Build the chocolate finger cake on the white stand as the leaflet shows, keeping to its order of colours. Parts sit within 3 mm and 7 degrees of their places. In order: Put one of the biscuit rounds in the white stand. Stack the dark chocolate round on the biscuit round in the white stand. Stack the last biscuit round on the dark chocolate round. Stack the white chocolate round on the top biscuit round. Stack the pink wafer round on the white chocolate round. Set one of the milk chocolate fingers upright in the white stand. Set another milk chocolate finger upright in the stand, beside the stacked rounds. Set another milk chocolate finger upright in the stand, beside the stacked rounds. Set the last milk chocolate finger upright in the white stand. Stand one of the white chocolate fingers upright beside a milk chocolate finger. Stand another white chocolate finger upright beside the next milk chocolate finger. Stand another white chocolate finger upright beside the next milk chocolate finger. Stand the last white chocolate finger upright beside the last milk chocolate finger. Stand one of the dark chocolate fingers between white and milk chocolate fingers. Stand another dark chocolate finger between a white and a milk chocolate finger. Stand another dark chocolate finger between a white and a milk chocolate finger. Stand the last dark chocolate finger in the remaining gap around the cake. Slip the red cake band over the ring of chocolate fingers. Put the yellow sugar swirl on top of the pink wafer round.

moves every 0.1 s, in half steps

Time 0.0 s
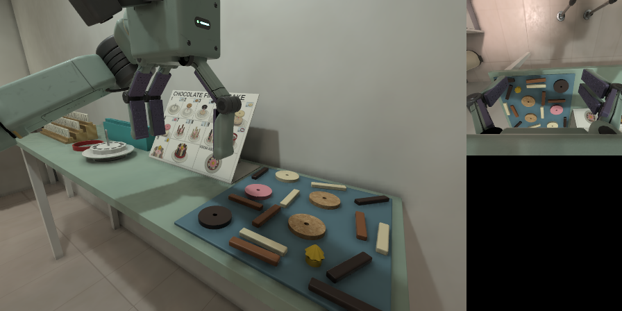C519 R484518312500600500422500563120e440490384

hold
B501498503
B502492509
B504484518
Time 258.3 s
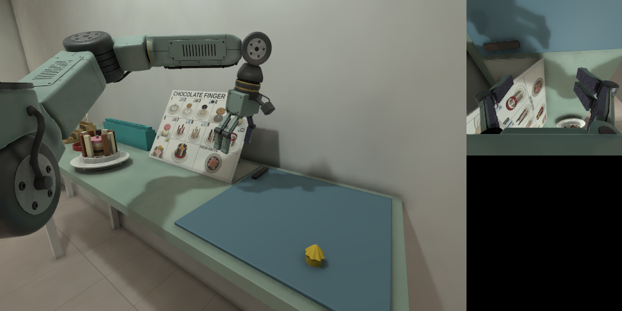C519 R505543398482598513438499421108e426489384

R589590579504490502500
R573588586504492502500
R550570570504494502500
R528546544504496500500
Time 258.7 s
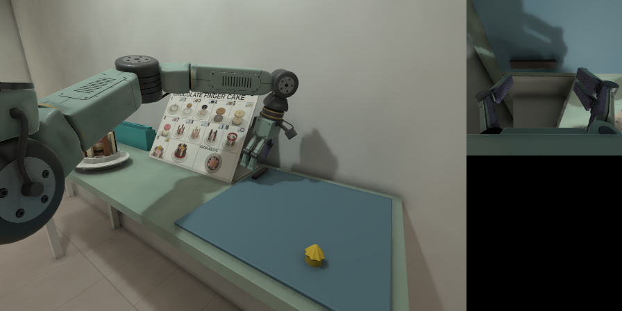C519 R521560413478597513444498417108e446500387

R510522524
hold
R500502504
hold
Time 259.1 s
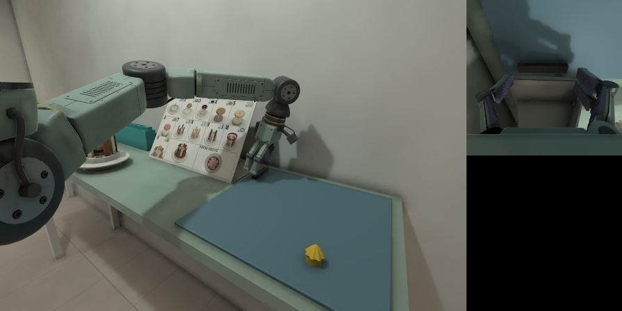C519 R523563416478597514445500417108e448502388

hold
R500510504
R500520506500498500500
R502528504
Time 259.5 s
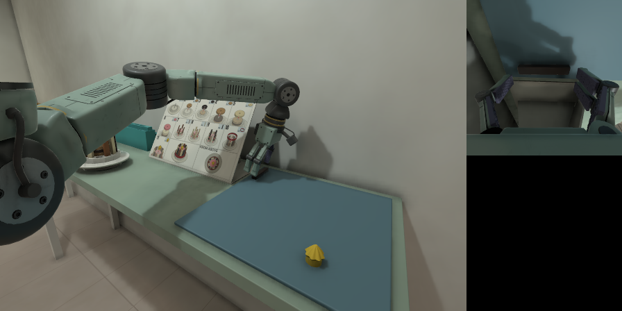C519 R523565417478597514445500417108e448503388

R502526500
R500516498
R498506500
hold
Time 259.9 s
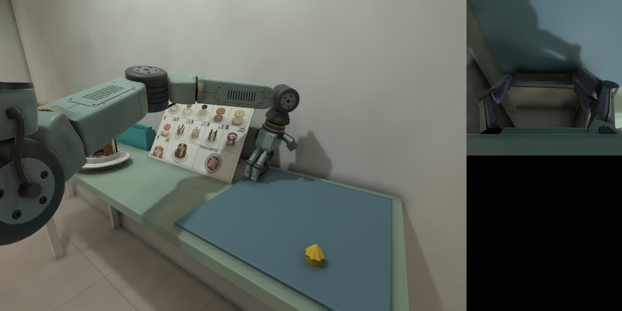C519 R523569417478597514445500416108e448504388

R500500500500500500484
R500500500
hold
hold
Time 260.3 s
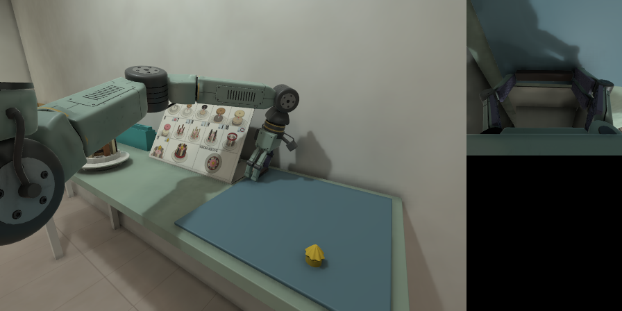C519 R523569417478597514445500416099e448504388

hold
hold
hold
R500504502500500500496
hold
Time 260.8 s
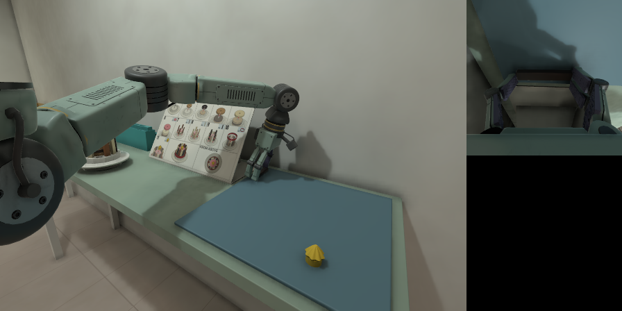C519 R523568417478597514445500416094e448504388

hold
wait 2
R506492492
R514484482
R522490464
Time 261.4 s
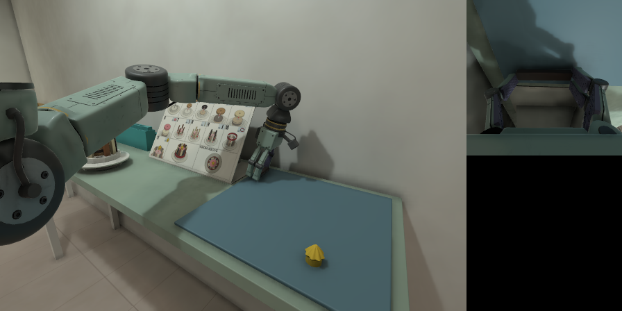C519 R524567415478597514445500416094e449503388

R526504456
R520512468
R510514484
hold
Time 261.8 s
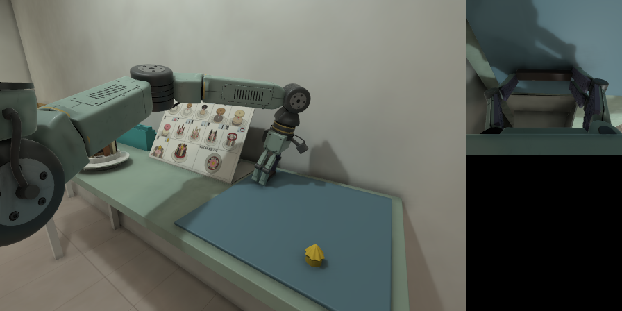C519 R528568409478597514445500416094e452504388

hold
R500504498500500500512
hold
hold
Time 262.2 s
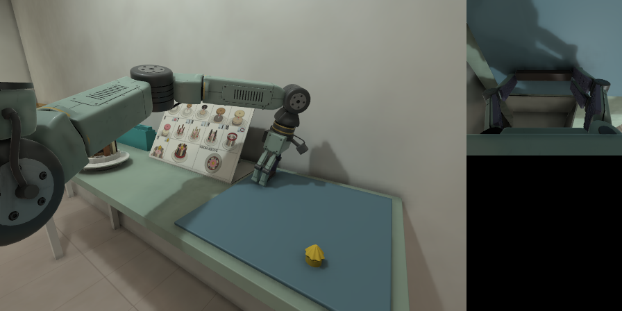C519 R528569408478597514445500416099e452504388

hold
R500498502
R500488502
R500474500500502500460
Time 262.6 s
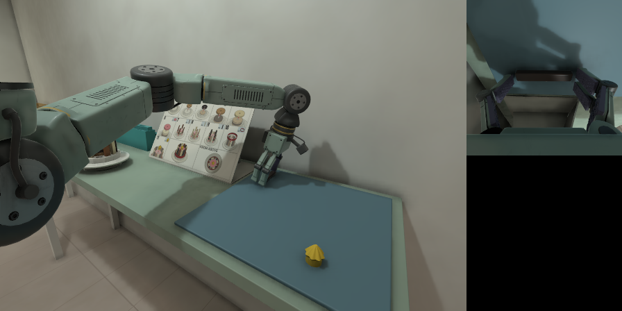C519 R528568408478597514445500416106e452504387

R498448498500514498460
R498424496500532498460
R496410490500562498500
R496410486498586500500
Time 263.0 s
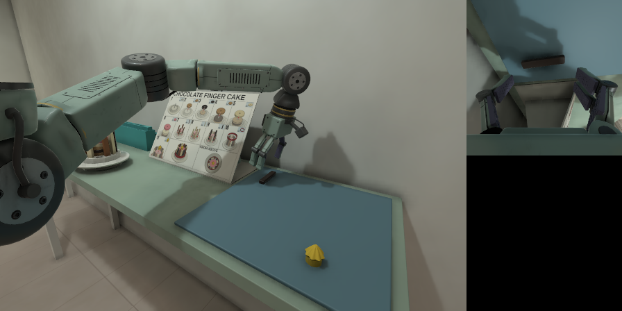C519 R528556408482597517432500427106e448496386

R494412486498600500500
R494414486496604500460
R494428486496606500460
R494454488496604500460
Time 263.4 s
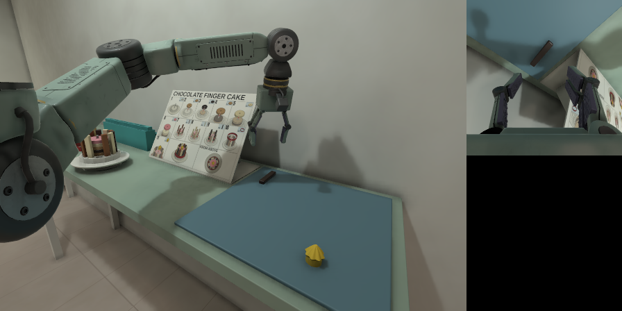C519 R526536404500597523400500499076e437491385

R494498490496596502460
R496540492496576502467
R500574494498548502500
R500592498498522500500
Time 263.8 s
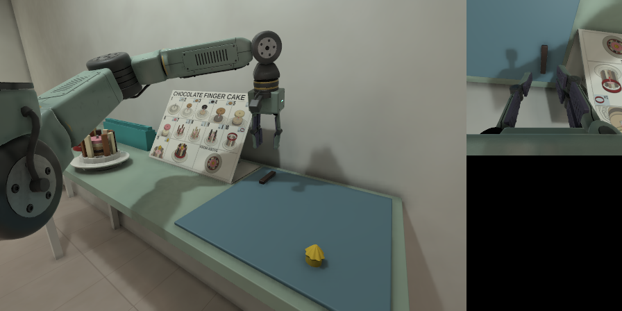C519 R525542403511598518415500552040e430499388

R500596500
R498590500
R500562500500500500500
R500538500
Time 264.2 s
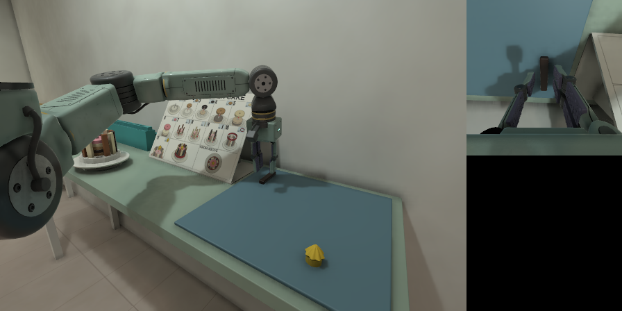C519 R525560403512598517416500555034e428507391

R500516500
hold
hold
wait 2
R500510500
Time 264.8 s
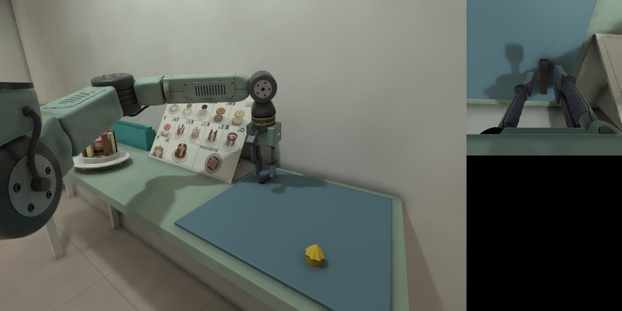C519 R525562403512598517416500555034e428508391

R500520502
R500526502500502500500
R500522500
R500514498
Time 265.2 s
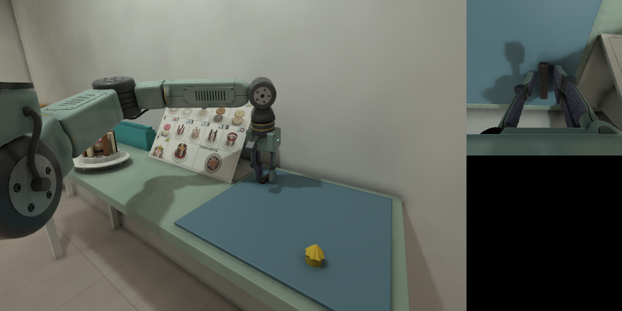C519 R525566403512598517417500555034e428510391

hold
hold
R500502500500500500481
hold
hold
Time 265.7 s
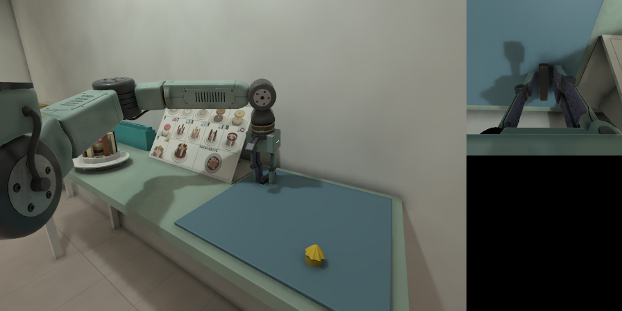C519 R525567403511598517417500555030e428510391

hold
hold
hold
hold
R502500500500500500496
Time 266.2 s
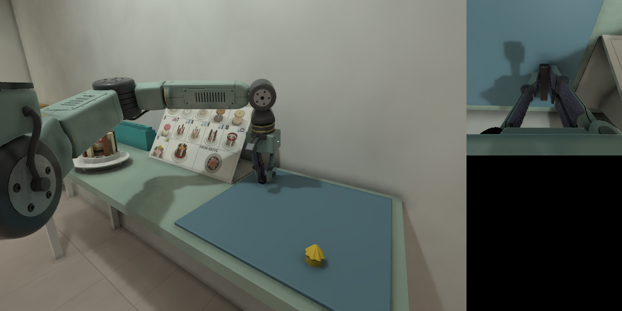C519 R525567403512598517417500555018e428510391

hold
hold
hold
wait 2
R496490498496494502500
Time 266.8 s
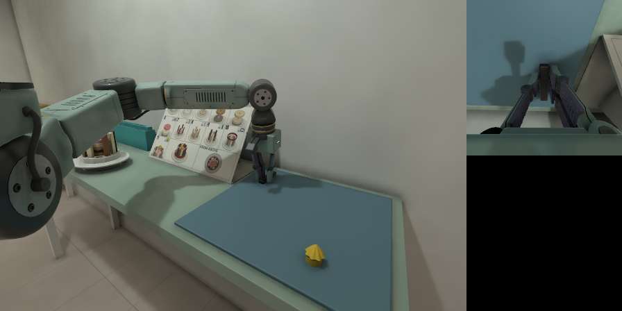C519 R526567403511598517417500555018e428510391

R494474492490486504500
R486442482478468510500
R476420470462450516500
R466418462448436516500
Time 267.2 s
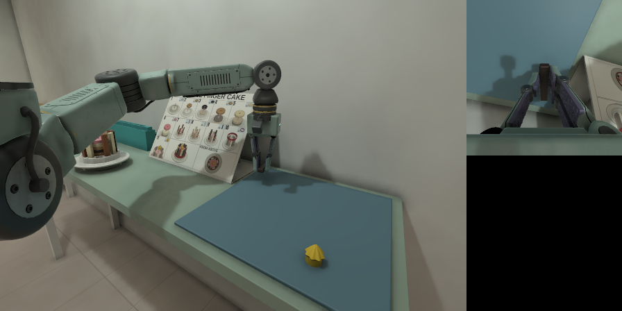C519 R522554398501600499405501531018e431506390

R460436458440428512500
R452462456434422506500
R450488458434424496500
R444502458434422486500
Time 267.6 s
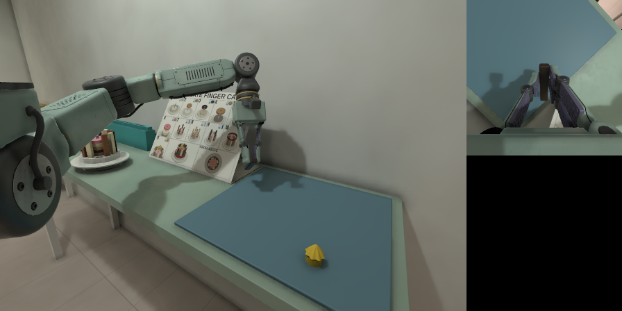C519 R512548389512590458403502476018e423510391

R440506460438422478500
R438506458442424470500
R436506458446424462500
R436508458452426456500
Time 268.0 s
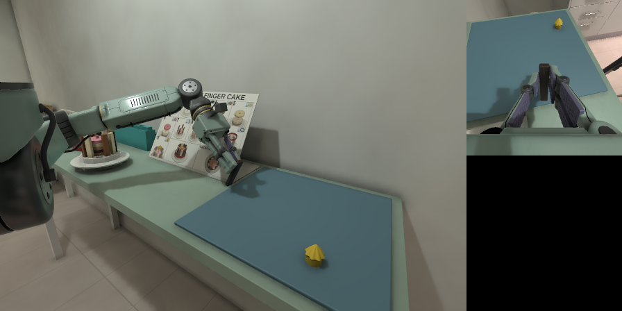C519 R499549381557562446430501428018e389531382

R436508456460428450500
R442516456468430450500e363648315
R450522460478438452500e405636303
R464522472486456466500
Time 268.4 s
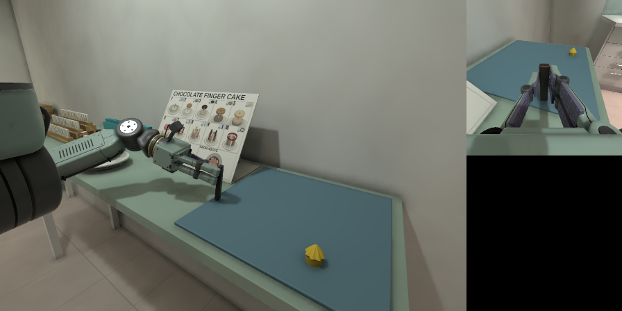C519 R488553373593526472471500404018e360560347

R480514484494476480500
R494510494
hold
R500504498
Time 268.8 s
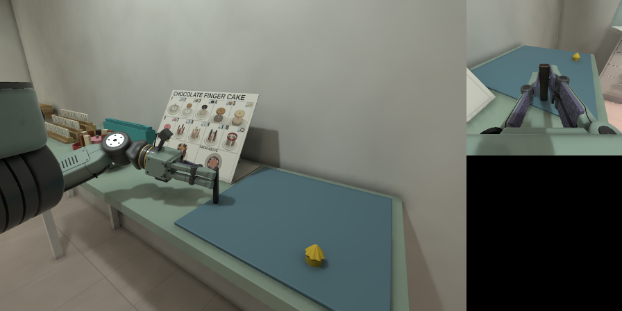C519 R486554372595520478478500403018e358568334

hold
R500504498500500502516
hold
hold
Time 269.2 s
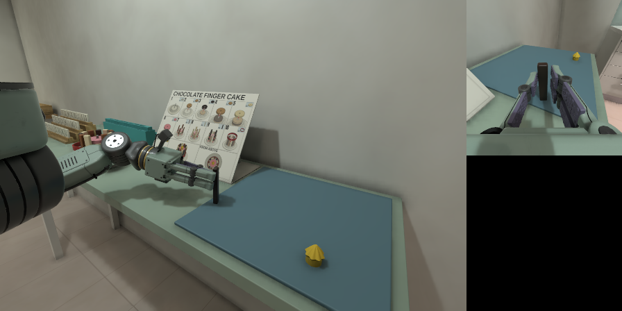C519 R486554371595521479478500402027e358568334

hold
hold
hold
R500500500500502500500
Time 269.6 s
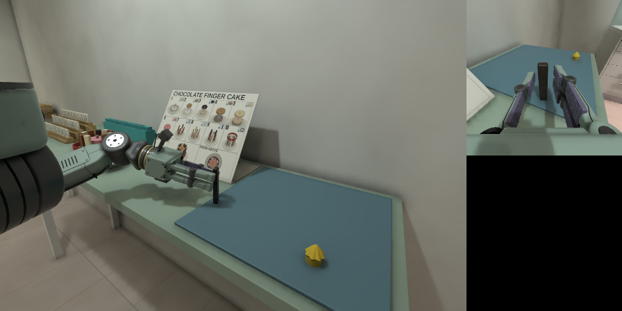C519 R486554371595521478478500402034e358568334

R500498502500506504500
R502498502502514512500
R504496504510534528500
R506494506520556546500
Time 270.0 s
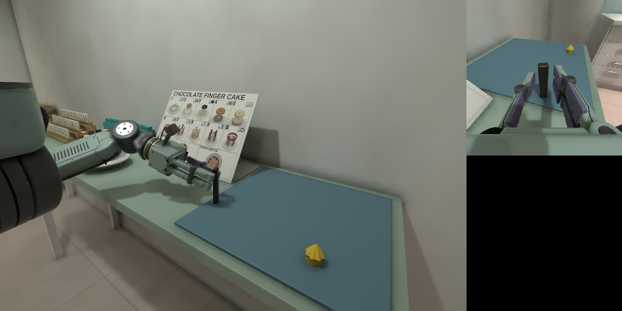C519 R486554372586535464461501408034e359561344

R510490506532574556500
R514486504542582558500
R514486500554586554500
R514486498562586546500e629354595
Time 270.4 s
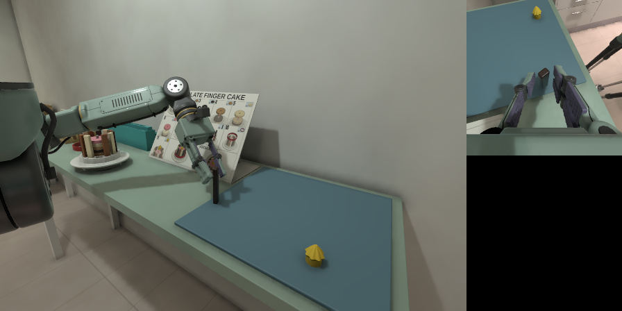C519 R489551373536576446416501445034e380531376

R512490494570586536500
R508490492574586526500
R504494492572580514500
R502494492564572506500
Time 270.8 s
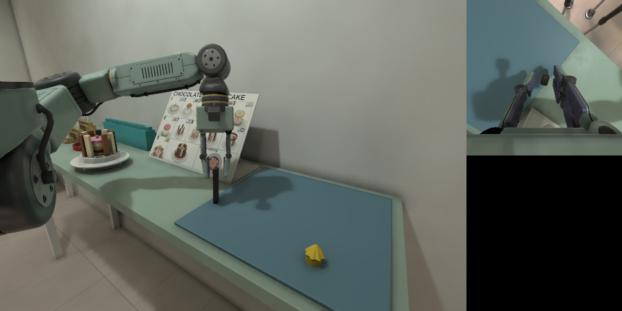C519 R490550371501599483400501502034e400509385

R500498494546550500500
R500498496526530498500
R500500500510512498500
hold
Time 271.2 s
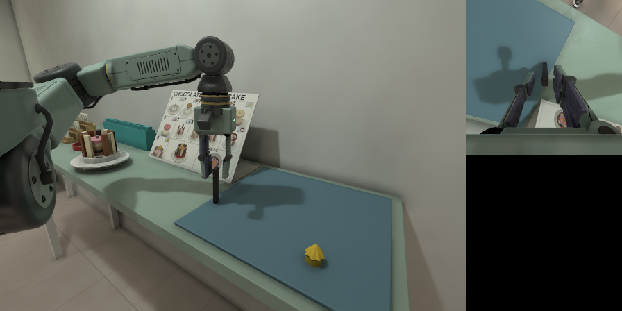C519 R491549371500600500402500522034e403504385

R500500500500500500500
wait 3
R498498502500498500476
hold
R498498502
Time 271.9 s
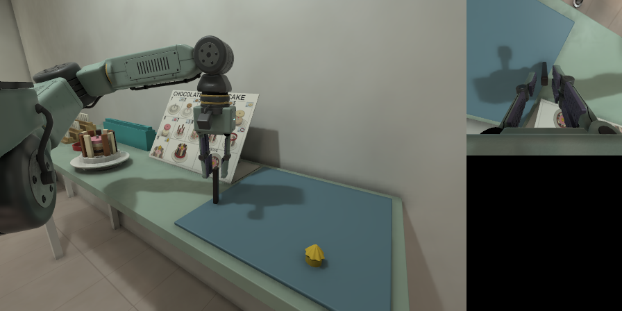C519 R490549371500600500402500522029e402504385

hold
hold
R500500500500500500497
hold
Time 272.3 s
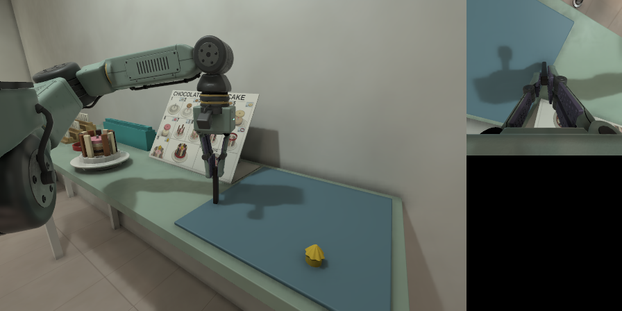C519 R490549371500600500402500521012e402504385

R500500500500500500497
hold
R492490502500496500500
R482474508500490500500
R456448522500474500500
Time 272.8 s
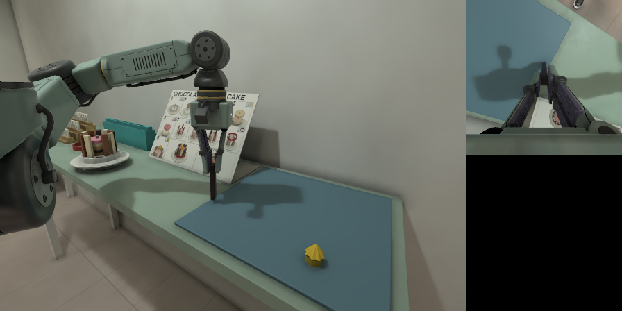C519 R488545372500600500401500516012e401503384

R428430536500456500500
R406440545500442500500
R394464551500434500500e406484435
R388486555500430500500e408492429
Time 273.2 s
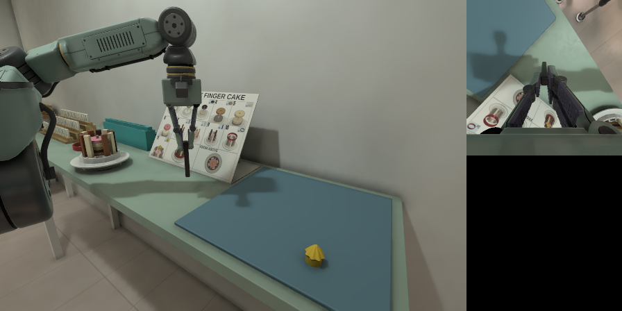C519 R468535382501600500403501474012e384498373

R386496555500430500500e414498427
R386500555498430502500
R388502555498432502500
R388502555500432502500
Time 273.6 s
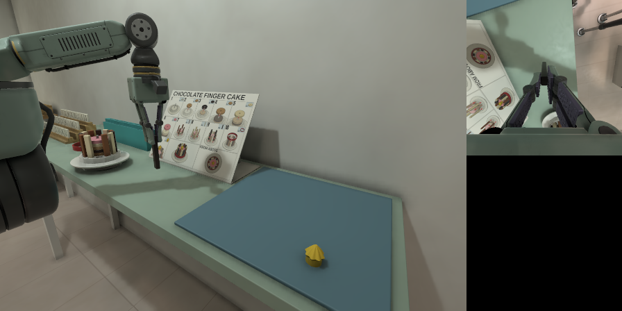C519 R445535394501600499428500431012e367499359

R390502553502432502500
R390500555500430502500
R390500555500432500500
R388502555500432502500
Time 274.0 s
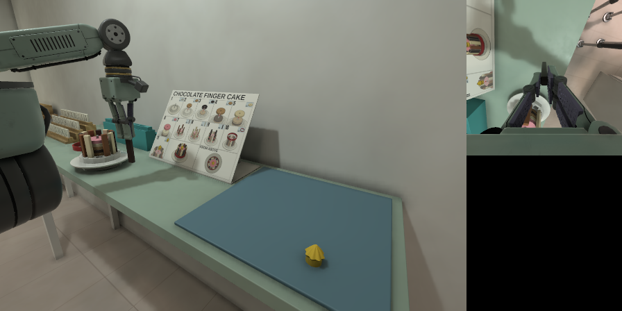C519 R421535405501600500470500405012e359499347

R388502555502432502500
R390500553502432502500
R390500553500432502500
R400502553500438502500
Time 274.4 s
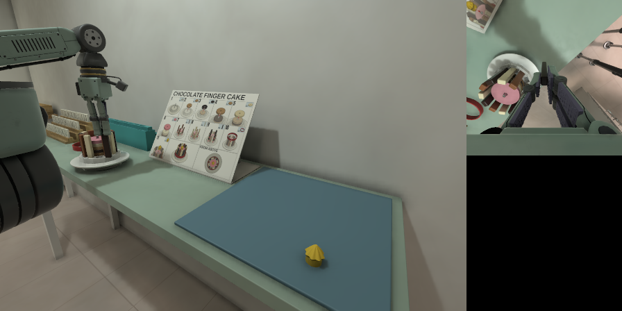C519 R398535416501600499519499402012e356498341

R412502549502444502500
R440500534502462502500
R468500522502478502500
R490500512
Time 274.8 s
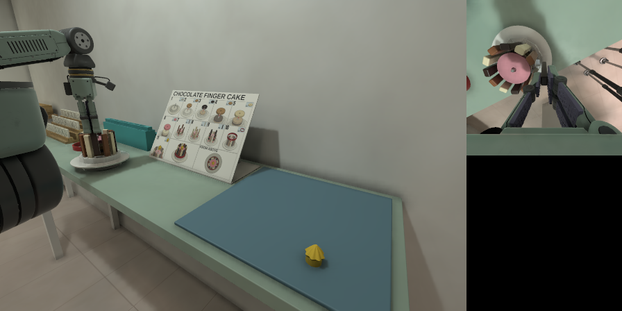C519 R388535423501600500542500409012e356498341

hold
hold
hold
hold
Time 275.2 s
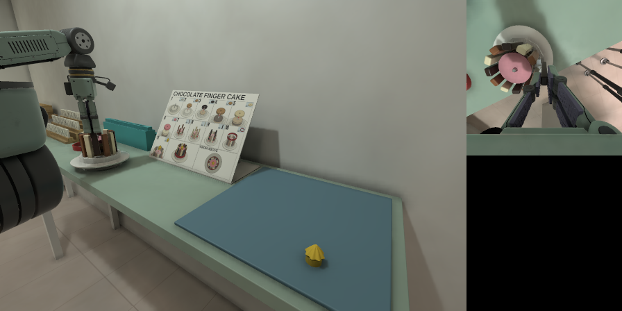C519 R387535423500600500543500410012e356498341

R498500506
R496502514500498500500
R494510520
R494518520
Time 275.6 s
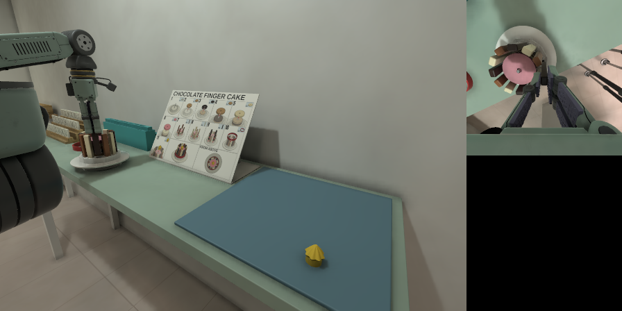C519 R387536426500600500543500410012e357498343

R496530512
R498536504
R500532500
R500520500
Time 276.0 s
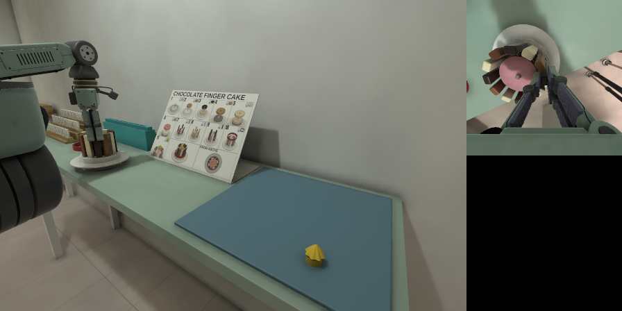C519 R386543427500600500543500410012e356501344

R500508500
hold
hold
R500500500500500500510
hold
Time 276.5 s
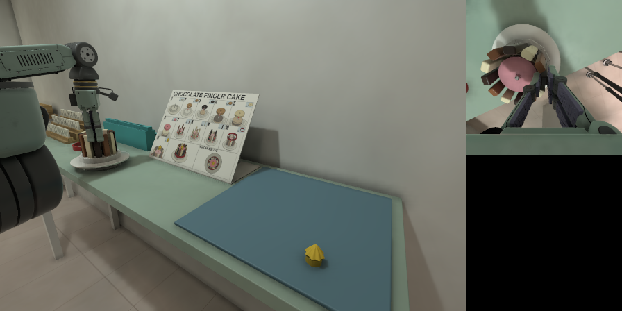C519 R386543427500600500543500410012e356502344

hold
hold
hold
hold
R500490500
